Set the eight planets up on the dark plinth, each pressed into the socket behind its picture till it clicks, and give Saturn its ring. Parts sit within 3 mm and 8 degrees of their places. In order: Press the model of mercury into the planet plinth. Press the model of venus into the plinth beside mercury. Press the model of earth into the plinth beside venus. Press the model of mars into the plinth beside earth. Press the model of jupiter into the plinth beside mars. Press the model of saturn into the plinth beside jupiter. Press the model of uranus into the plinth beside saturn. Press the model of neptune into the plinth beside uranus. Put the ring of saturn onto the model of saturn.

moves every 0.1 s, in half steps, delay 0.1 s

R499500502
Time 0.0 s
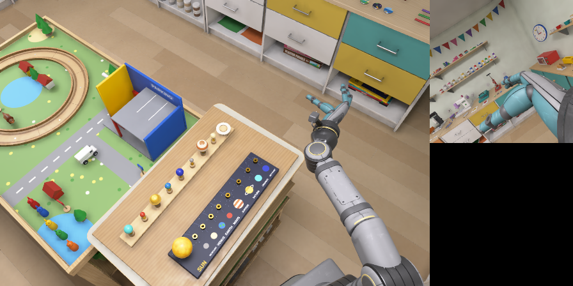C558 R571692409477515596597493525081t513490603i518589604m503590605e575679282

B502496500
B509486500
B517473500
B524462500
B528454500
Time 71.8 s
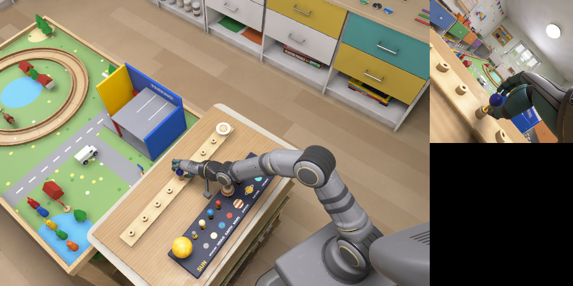C558 R459784398458588521421453539033t513516605i518562606m503563605e557703358

Rt500505500i500494500m500495500
Rt500506500i500494500m500495500
Rt500501500i500499500m500495500
Rt500503499i500497499m500499500
Rt500508498i500494498m500499499
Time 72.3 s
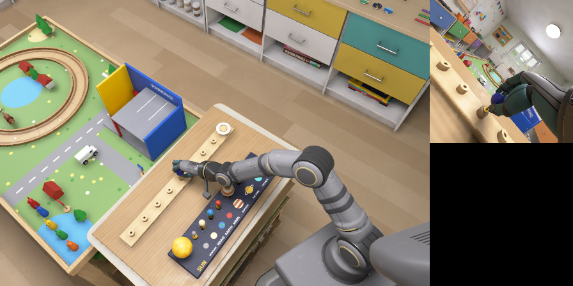C558 R459784398458588522421452539025t513520605i518557606m503557606e556705359

Rt501513497i499492498m500498499
Rt501512497m500497499
Rt501512497m500496499
R499496502i500492498
R501484502i500491498
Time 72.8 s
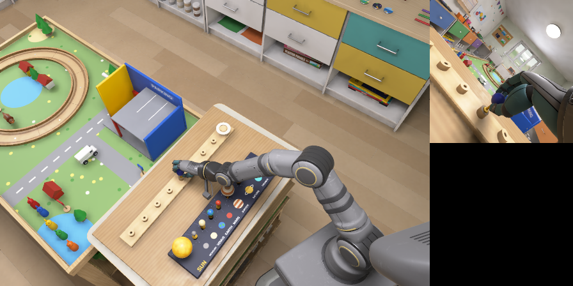C558 R459784398458588522421453539023t513522605i518557606m503558605e556705359

R505466506498502501500
R514448508t501512497
R530436511500504500500
R561442520500506500500
R590454528500510500500
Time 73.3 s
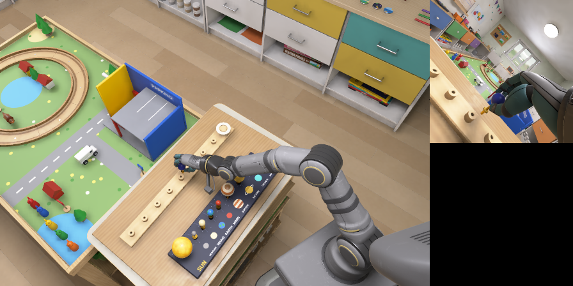C558 R462775400458588522422452541023t513522605i518556606m503557605e560700357

R613470535500512500500
R621480536500514500500
R625490535500516500500
R623494534500518500500
R624500530498518499500
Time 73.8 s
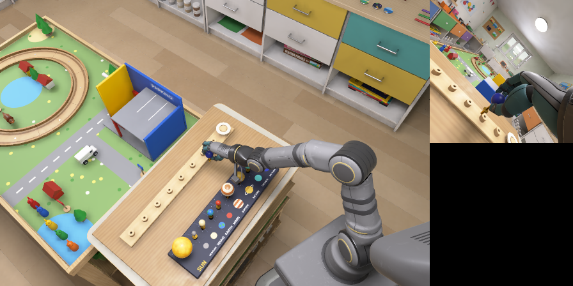C558 R489769408460588527427452549023t513522605i518556606m503557605e575690352

R626504527498516499500
R627508523501516498500
R624512518501514498500
R610518509500512500500
R591524502498508499500e528496491
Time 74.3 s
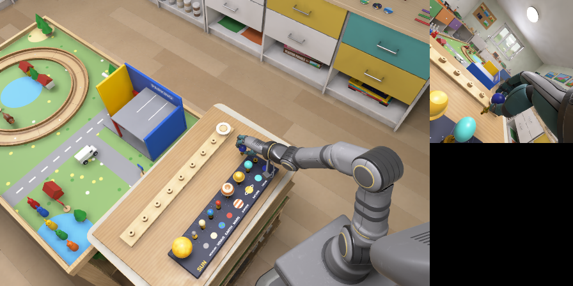C558 R518771413464588531434452558023t513522605i518556606m503557605e586684345

R559530499498506499500
R532532499
R510526501
R504516501
hold
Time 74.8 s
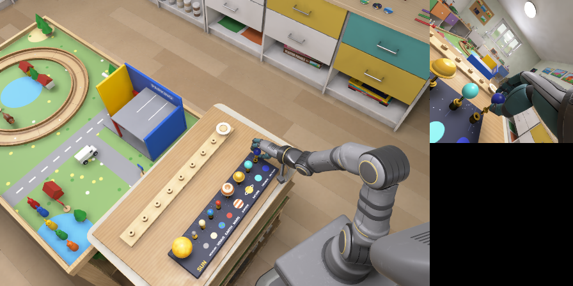C558 R529777413465588532436453561023t513522605i518556606m503557605e590684346

hold
hold
R496504499502500499500
R494510498503500497500
R494516498503500497500
R498518501
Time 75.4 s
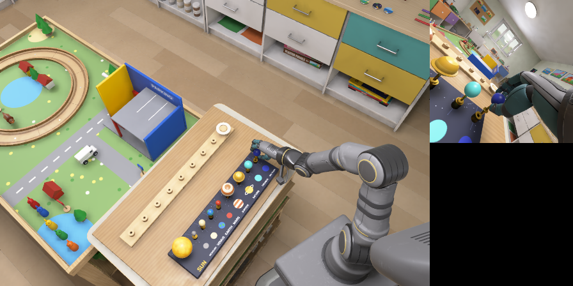C558 R528778413466588533436453560023t513522605i518556606m503557605e590685348

R499516502
R502516501t501509498i499493498
R502510501t500503500i500498500m500499500
Rt500499500i500501500m500501500
R506492495t500499500i500501500m500502500
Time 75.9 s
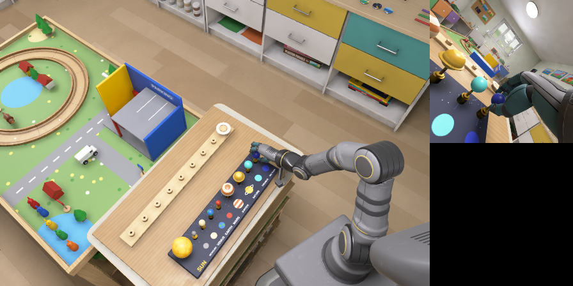C558 R528782413467588534435453560024t513521605i518556606m503557605e589687351

R511482491t500499500i500502500m500502500
R520478483t500498500i500502500m500503500
R523486480t500496500i500504500m500504500
R519500487i500504500m500502500
R510512493t500498500
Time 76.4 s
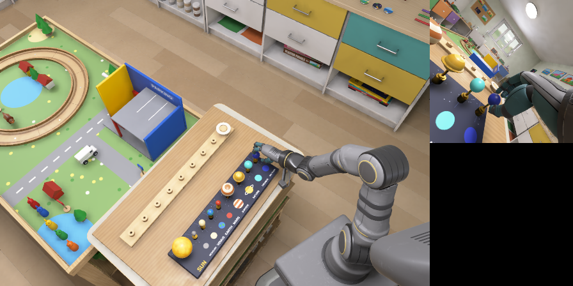C558 R531779410467588534435453560030t512518605i518560606m503561606e590684346

R505520497
R503524497
R502526499m501497500
R501528498i500498499
Ri499496499m501494500
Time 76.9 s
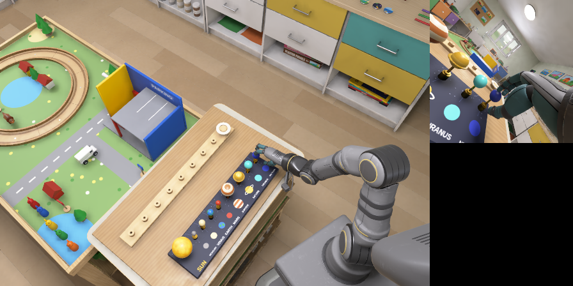C558 R533781409465587535436451559037t512516605i518565606m503567605e590685348

Rm501492500
R498524501i499493499m501490500
Rm501489500
Ri499492499m501488500
R498520501i499491499m501487500
R495502503i499490499m501486500
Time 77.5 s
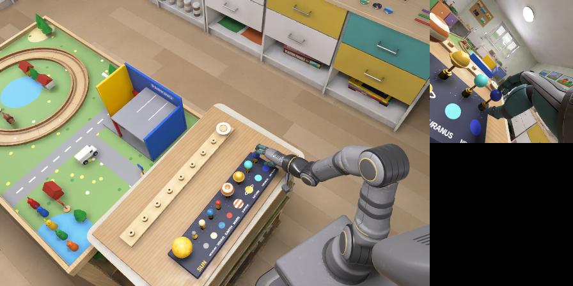C558 R533781408464586537437449558039t512516605i518566605m503568605e590686349

R491478508492500493500t500495500i499496500m501491501
R479454521490500491500t500490500i499504500m502499501
R464434537488500490500t500485500i500516501m502511501
R449440560486500485500t500486499i500518500m500518500
R440460578482498482500m499515499
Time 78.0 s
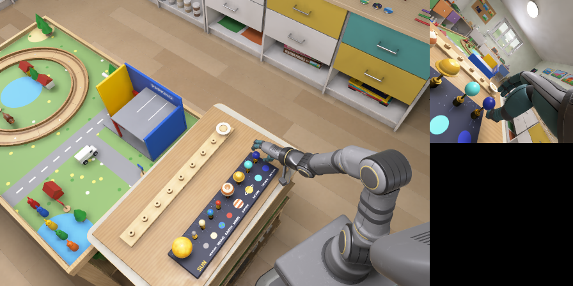C558 R529774412468589532434455561047t512507605i517568606m505565606e589683342

R434484591479498479500m499509498
R436502598478500477500m499504499
R435512600478502477500e527596635
R435520600479502479500
R432530590479500479500
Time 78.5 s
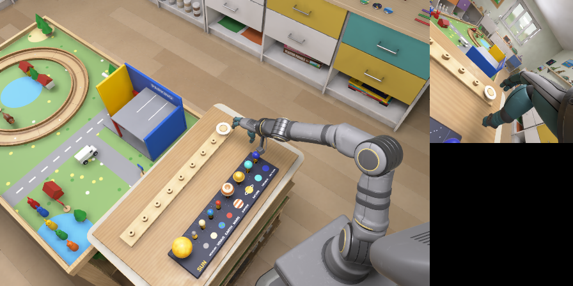C558 R515770432485597516428478566069t512498604i517580605m503580605e593694361

R433538580480498482500
R439542565486498485500
R450540550489498488500
R466536530
R481532515497500495500
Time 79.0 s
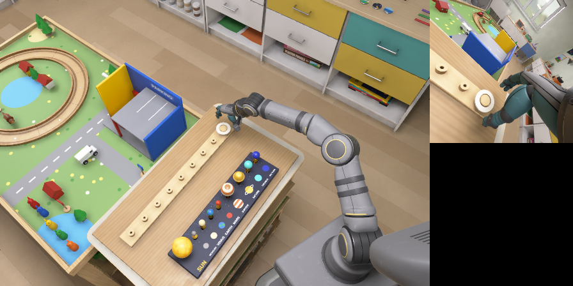C558 R501778449498600501427498568070t512498604i517580605m503580605e579719379

R492524506
R495514503
R499506502
hold
hold
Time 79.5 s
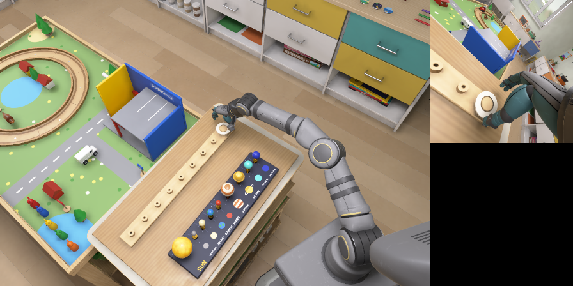C558 R498783451501600500427500568070t512498604i517580605m503580605e574725380

hold
R501512498499498502500
R499528496t500502500i500498500m500498500
R499540496t501506501i500497500
R501540498t500504500
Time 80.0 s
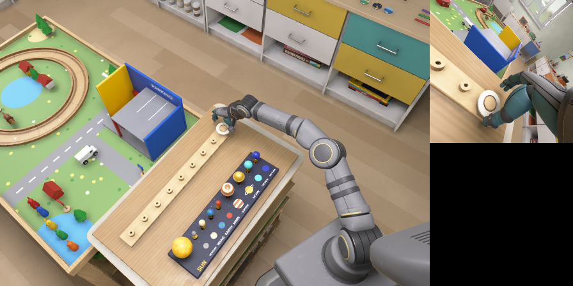C558 R498787451500600500426500567068t512499604i517579605m503579605e574726380

R500530500t500502500i500499500
R500520500t500505500i500497500m500498500
Rt500502500
Rt500503500i500498500m500499500
Rt500507500i500496500m500497500
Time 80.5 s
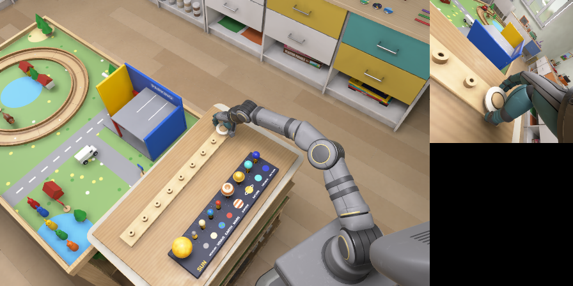C558 R498792450500600500426500567059t513505604i517575605m503577605e574728381

Rt500505500i501495500m500495500
Rt500505500i501495500m500495500
Rt500499500i501500500m500495500
Rt500502500i500498500m500499500
Rt500508500i499495500
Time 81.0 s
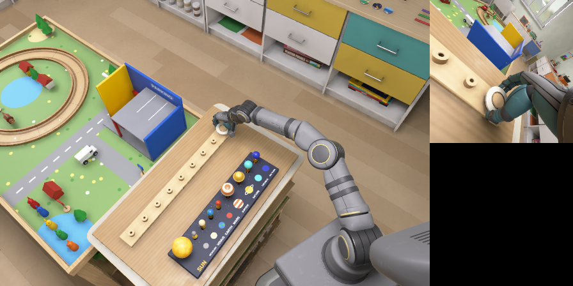C558 R498792450500600500426500567053t513507604i518573605m503572605e574728381

Rt501513499i499492500m500498500
Rt501513499
Ri500492500m500495500
Ri500491500m500495499
hold
Rt500512499
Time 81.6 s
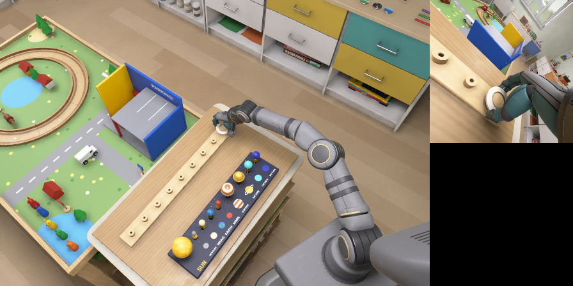C558 R498792450500600500426500567050t513509604i518571605m503573605e574728381

hold
R504492501
R505478504
R509458492
R511442470500498500500
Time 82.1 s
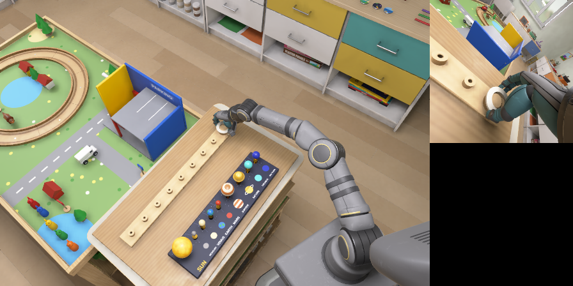C558 R499790451500600500426500567050t513509605i518571606m503573605e574728381

R516434440500496500500e549422481
R520438410500494500500e558406467
R523446392500492500500e559402455
R527454381500492500500e552404442
R527460379498490499500
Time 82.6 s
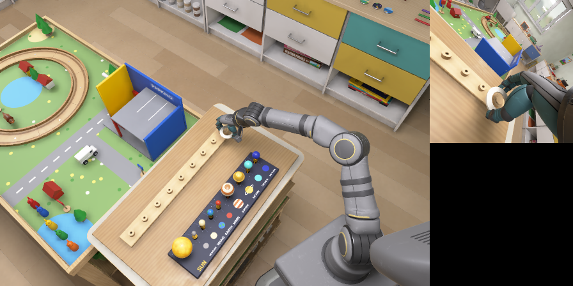C558 R503776433499600501423499564050t513509605i518571606m503573605e584710375

R528466377498490499500
R526472376498490499500
R526478376498492499500
R526488385498492499500
R521500400
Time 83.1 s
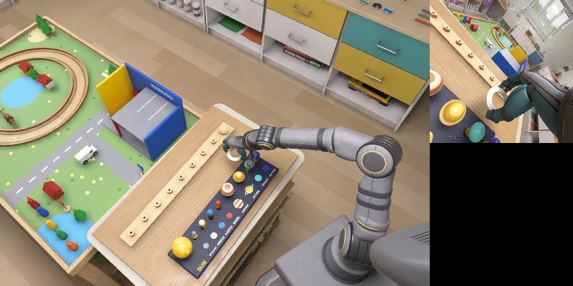C558 R509769405499600501419499559050t513509605i518571606m503573605e593691357

R515516427498496499500
R508526459
R505528485498498499500
R501520496
R500512500
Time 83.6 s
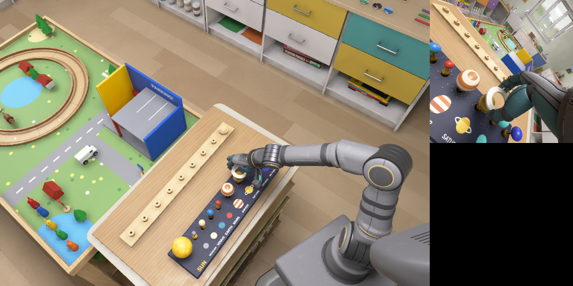C558 R512773392500600500418499557050t513509605i518571606m503573605e593684346

hold
hold
hold
R499502498499500502500
R497506495497500503500
R497514495
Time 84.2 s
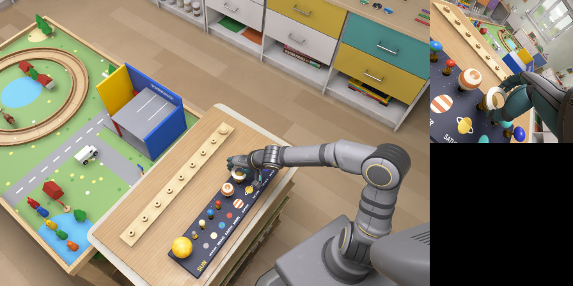C558 R511775391499600500418499557050t513509605i518571606m503573605e592685347

R498518499
R499522502
R502522501
R502520501
R502514501t500509500i499494500m501497500
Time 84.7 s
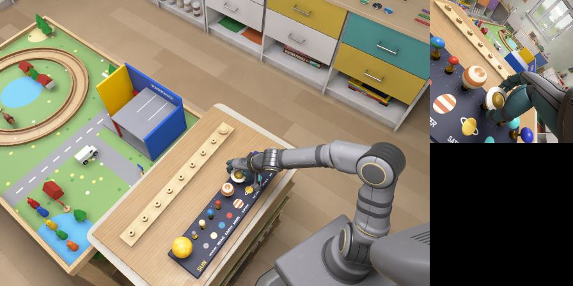C558 R511779391498600499418499557050t513509605i518571606m503573605e590685348

R500510500t500503500i500498500m500499500
R500506500t500499500i500501500m500501500
Rt500499500i500501500m500501500
Rt500498500i500502500m500502500
Rt500498500i500502500m500503500
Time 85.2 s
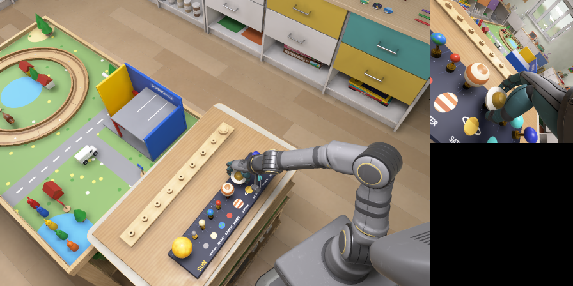C558 R511781391498600499418499557054t512507605i518573606m503574605e588685348

Rt500493500i500506500m500506500
Ri500505500m500504500
Ri500503500m500502500
R501494502499500502500
R501482502
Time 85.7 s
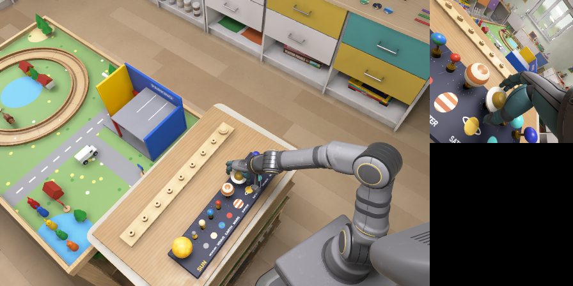C558 R511781391498600499418499557066t512501605i518579606m503579605e588685348

R503462503501500504500
R505436504504500507500
R508418500511500514500
R511412497517500522500
R513418491520500525500i499500500
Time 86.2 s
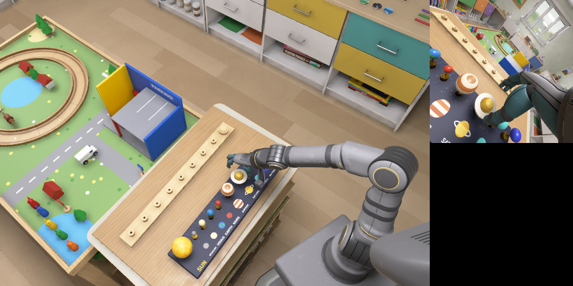C558 R512769391492600503418491557066t512500605i518579606m503579605e595684344

R515428490520500525500
R515442490515500519500
R512454493511500514500
R508468494506500508500
hold
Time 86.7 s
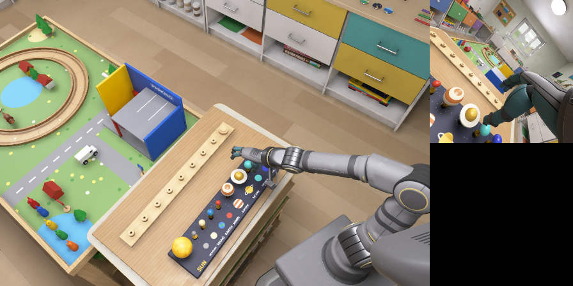C558 R514754389476596516421472554066t512500605i517579606m503579605e605681331

hold
hold
hold
hold
hold
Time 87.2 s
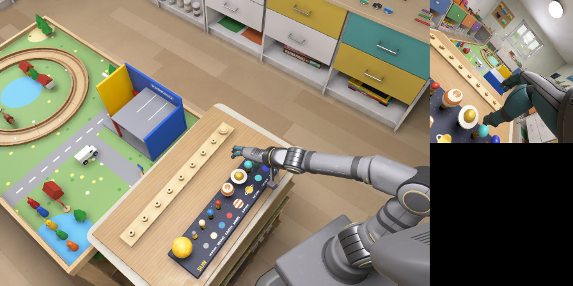C558 R515753389475596516421471554066t512500605i517579606m503579605e606681330

R499500502
hold
hold
hold
hold
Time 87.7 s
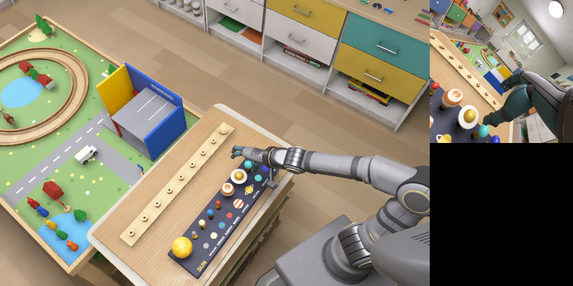C558 R514753389475596516421471554066t512500605i517579606m503579605e606681330

done
